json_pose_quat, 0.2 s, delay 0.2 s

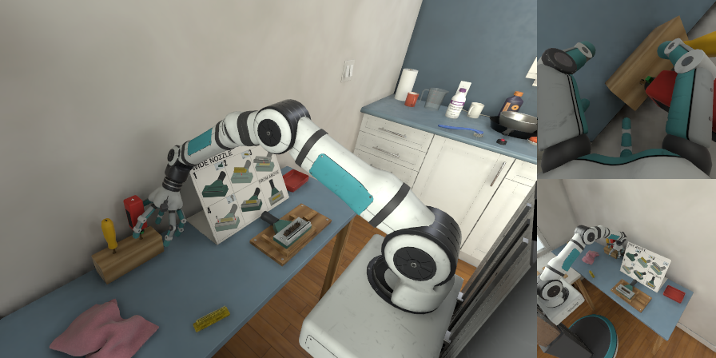R 740 183 99, 1 49 -87, 100 -7 -3, 135, tips 0 -76 146, 72 -23 146, 45 61 146, -45 61 146, -72 -23 146. Base. Camera 49 496 753, 52 -67 -53, -75 -65 8
{"arm": {"position": [0.740, 0.183, 0.099], "rotation": [0.181, -0.711, -0.657, -0.175], "gripper": 0.135, "thumb": [0.000, -0.076, 0.146], "index": [0.072, -0.023, 0.146], "middle": [0.045, 0.061, 0.146], "ring": [-0.045, 0.061, 0.146], "little": [-0.072, -0.023, 0.146]}, "base": [0.000, 0.000, 0.000]}

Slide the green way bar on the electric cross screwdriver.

{"arm": {"position": [0.731, 0.185, 0.096], "rotation": [0.194, -0.719, -0.647, -0.162], "gripper": 0.136, "middle": [0.045, 0.062, 0.146]}}
